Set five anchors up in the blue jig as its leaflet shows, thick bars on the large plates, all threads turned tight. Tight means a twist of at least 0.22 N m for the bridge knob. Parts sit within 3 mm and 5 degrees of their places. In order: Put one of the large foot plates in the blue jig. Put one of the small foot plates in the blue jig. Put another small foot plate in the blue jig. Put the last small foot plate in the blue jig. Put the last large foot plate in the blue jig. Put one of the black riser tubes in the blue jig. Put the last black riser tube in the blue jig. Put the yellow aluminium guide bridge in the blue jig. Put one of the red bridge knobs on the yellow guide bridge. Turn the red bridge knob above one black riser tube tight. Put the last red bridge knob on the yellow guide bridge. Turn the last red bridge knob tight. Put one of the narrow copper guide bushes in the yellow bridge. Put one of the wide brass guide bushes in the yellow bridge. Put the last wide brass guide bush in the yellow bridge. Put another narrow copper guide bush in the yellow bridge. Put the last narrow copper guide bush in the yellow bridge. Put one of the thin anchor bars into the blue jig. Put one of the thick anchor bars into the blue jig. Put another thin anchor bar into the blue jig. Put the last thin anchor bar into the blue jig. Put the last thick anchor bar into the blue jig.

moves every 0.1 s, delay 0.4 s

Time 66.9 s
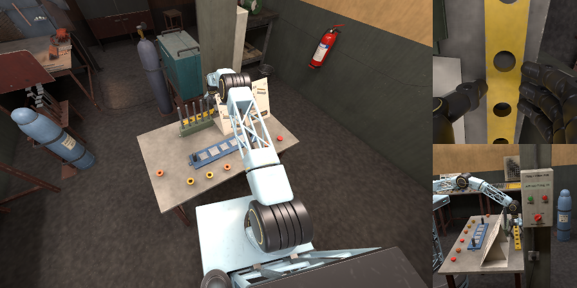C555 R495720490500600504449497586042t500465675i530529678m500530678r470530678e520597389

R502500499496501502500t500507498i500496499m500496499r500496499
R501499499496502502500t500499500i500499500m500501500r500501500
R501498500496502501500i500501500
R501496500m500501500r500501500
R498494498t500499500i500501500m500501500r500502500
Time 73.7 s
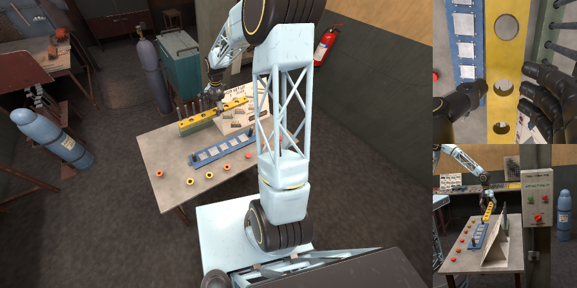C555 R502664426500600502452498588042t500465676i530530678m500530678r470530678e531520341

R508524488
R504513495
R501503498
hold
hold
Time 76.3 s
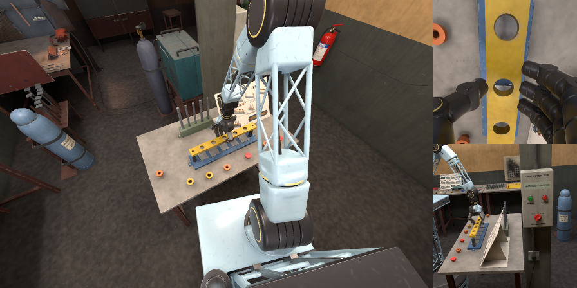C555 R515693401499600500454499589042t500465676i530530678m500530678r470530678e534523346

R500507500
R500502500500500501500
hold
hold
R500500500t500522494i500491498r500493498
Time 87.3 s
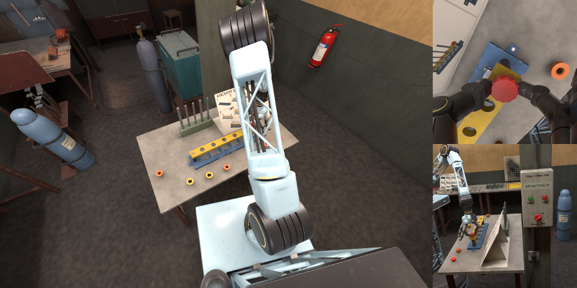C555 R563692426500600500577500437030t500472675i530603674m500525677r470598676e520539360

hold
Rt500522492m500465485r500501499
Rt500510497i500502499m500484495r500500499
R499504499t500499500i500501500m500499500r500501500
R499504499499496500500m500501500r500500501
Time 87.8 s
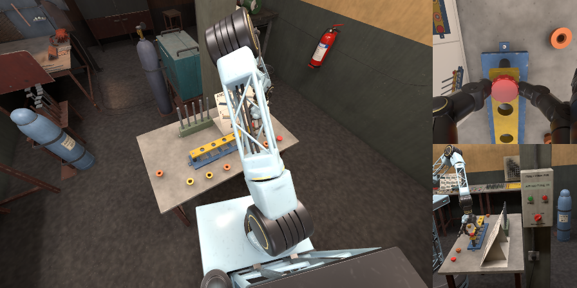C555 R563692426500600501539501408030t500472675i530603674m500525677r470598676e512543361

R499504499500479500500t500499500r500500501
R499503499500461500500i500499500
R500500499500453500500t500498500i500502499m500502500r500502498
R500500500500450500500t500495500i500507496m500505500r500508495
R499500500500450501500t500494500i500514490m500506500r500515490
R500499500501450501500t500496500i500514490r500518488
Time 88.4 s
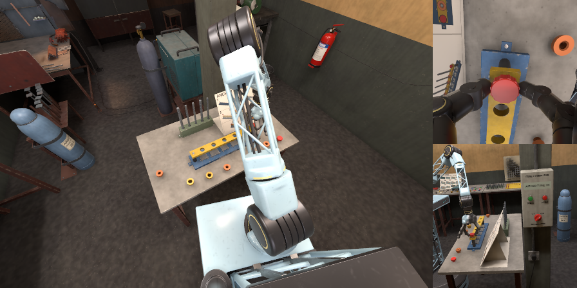C555 R563693425500600500558500418035t500469675i530603673m500528678r470599676e514542361

R500499500501449501500i500509493r500517488
R500499499500448500500i500508494r500512490
R500499500500448500500i500505496r500507494
R500500499500448501500i500505496r500504496
R500500499500448501500i500505496
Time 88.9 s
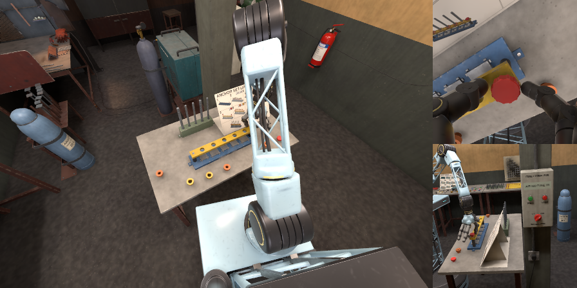C555 R562693425500600500600500499046t500464676i530613667m500534678r470614666e527537359

R501499500500448501500i500505496
R500499500500448501500i500505496r500501499
R501500500500447501500i500504496
R501500500501446500500
R500499500501445500500
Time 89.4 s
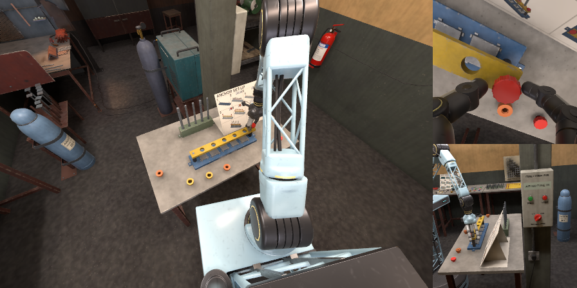C555 R562693425500600500555500583047t500464676i530620662m500534678r470624657e541533358

R500499500500445501500
R501500500500447501500
R501500500500448500500
R500499500500448500500
R500499501500448500500
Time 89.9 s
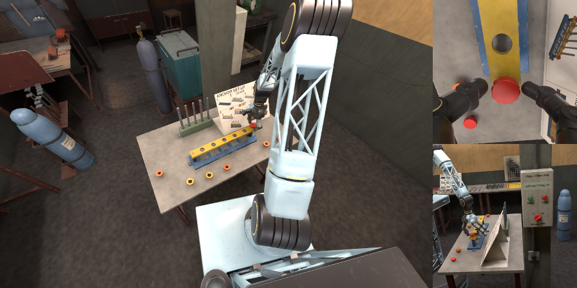C555 R562693425500600500467500594047t500464676i530624657m500534678r470624657e556532356

R501500501500448501500
R500500501500448501500
R500500501501449501500
R500500501501450500500
R500500500501450500500
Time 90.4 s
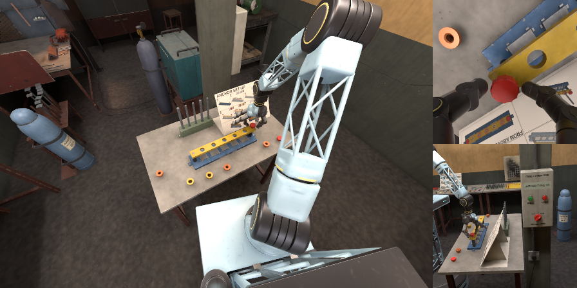C555 R563693425500600500401501512047t500464676i530624657m500534678r470624657e571534354

R499499500500450500500
R500500500500458500500
R500500501500478500500
R499500500500494500500
hold
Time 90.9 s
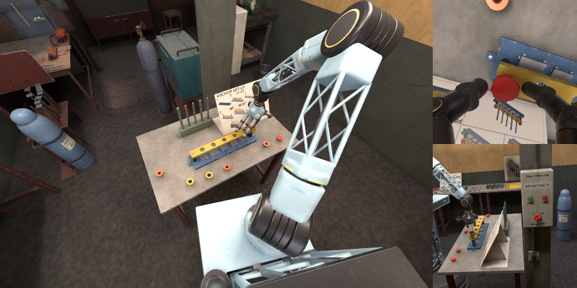C555 R563693426500600500434500425047t500464676i530624657m500534678r470624657e585537353

hold
Rt500502500m500498500
R500501500t500506500m500495500
Rt500509500m500491500
R500501500500504500500t500511500m500489500
R500500500500521500500t500503499i500499501m500495499r500499501
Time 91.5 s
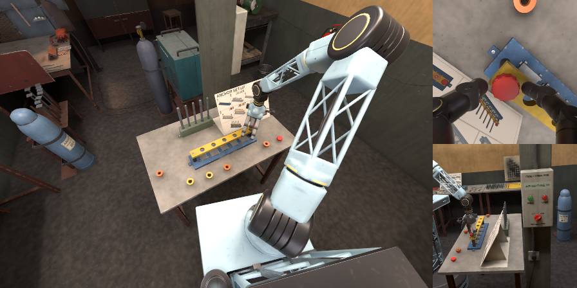C555 R562693426501600500459500409047t500464676i530624657m500534678r470624657e591540352

R500500500500540500500t500509497i500495504m500483494r500496504
R500501499500549500500t500519492i500493506m500469486r500494505
R500500499500550500500t500525490i500492506m500462482r500492506
R500500499500551500500i500492506r500492506
R500500499499552500500t500526490i500492506m500462483r500492506
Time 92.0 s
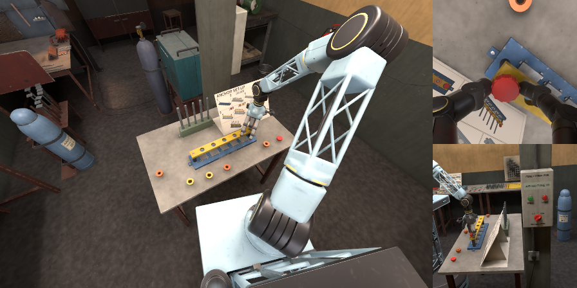C555 R562693426500600500447500415033t500471676i530624657m500528678r470624657e589539353

R499500499499552500500i500492505r500492505
R499500498499552500500i500492505r500492505
R499500498500552500500i500492505r500492505
R499500498500552500500i500492505r500492505
R498500498499553500500i500492505r500492504
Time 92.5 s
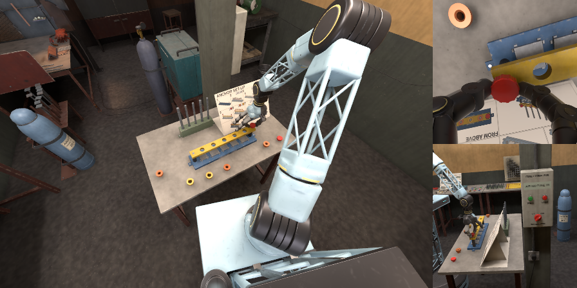C555 R563694426500600500400500494030t500472675i530614665m500526677r470615665e575535354

R498501498499554500500i500491504r500492504
R497501498499555500500i500493503r500493504
R497501498499555500500
R497501498499554499500
R497501498499553499500
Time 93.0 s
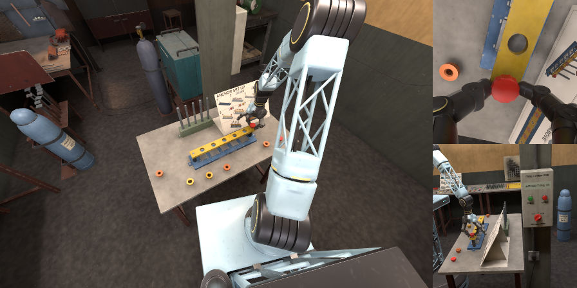C555 R563693425500600500441500581030t500472675i530602673m500526677r470602672e561532356

R496501498499553500500
R497501499499553500500
R497502499499552500500
R497502499499552500500
R497502499499552500500
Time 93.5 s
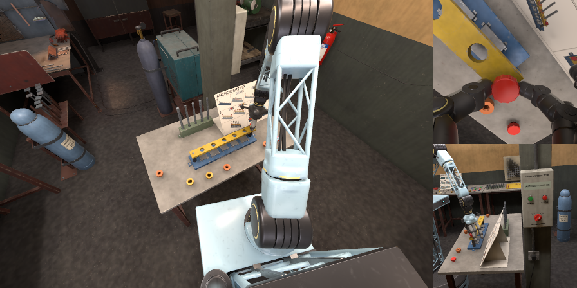C555 R563693425500600500539500592030t500473675i530596676m500526677r470596676e546532357

R497502499499551500500
R497502499499550500500
R497502499499550500500
R498502499499550500500
R498502499499549500500e470514504
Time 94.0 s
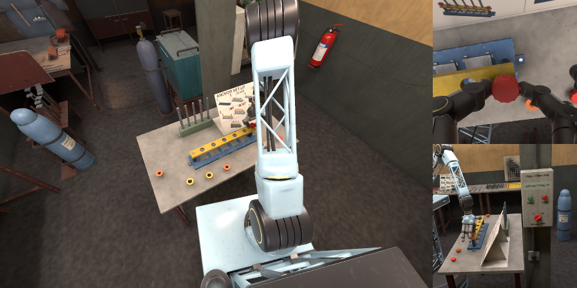C555 R563693425500600501596500526030t500473675i530595676m500527677r470596676e531535359

R498503499500549500500
R498502499500541500500
R498502499499521500500
R498502499499506500500
R498502498500500500500
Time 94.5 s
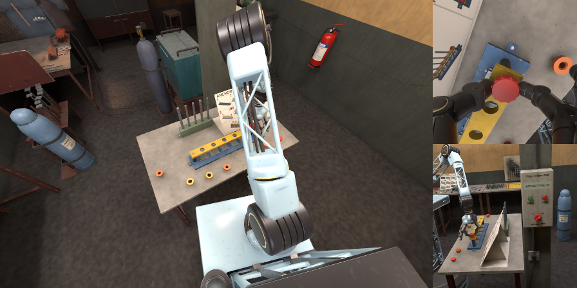C555 R562693426500600500571500429030t500473675i530595676m500527677r470596676e516541360

hold
hold
Rt500515495m500475491r500499500
R498501498t500503499m500495499r500499500
Rt500499500m500500501r500501500
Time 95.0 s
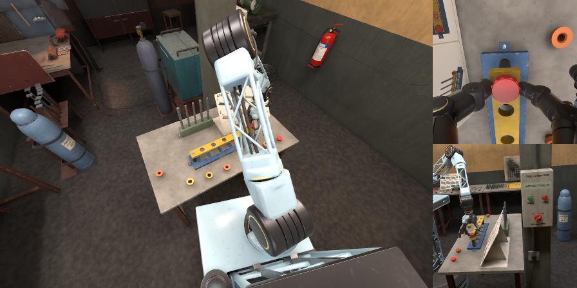C555 R562693426501600500539500408030t500473675i530595676m500526677r470596676e510544361

R498501499500496501500m500501500r500501500
R498502499500479501500t500499500
R500501499500461500500m500500499
R500500499500452500500t500496500m500503500
R500500500500450501500
R500500499500449501500m500503500
R500499500500450500500m500502499
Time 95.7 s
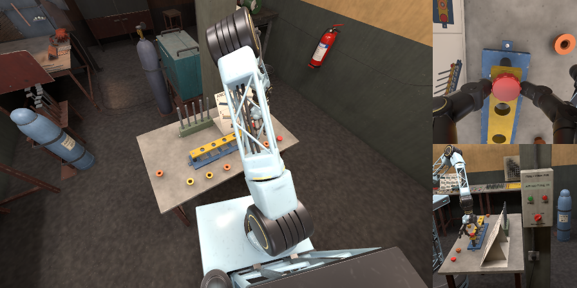C555 R562693426500600500557500418035t500471675i530595676m500529678r470596676e512543361

R500499499500450500500t500499500i500505498m500500499r500505497
R500500499500449501500t500498500i500513493m500499500r500513493
R501499500500448501500i500517491m500500501r500516491
R501499500501447501500i500513492r500513492
R500500499501447501500i500511493r500510493
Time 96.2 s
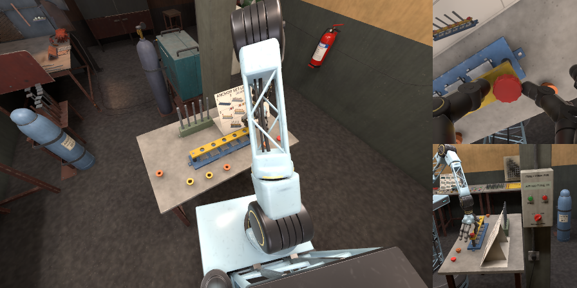C555 R562693425501600500600499499042t500467675i530596676m500533677r470596676e526537359

R501499499500448501500t500499500i500510493r500510492
R501499500500448500500i500510493r500510492
R500500500500447500500i500507494r500508493
R500500499500446501500r500505496
R501500500500445501500i500503497r500503497
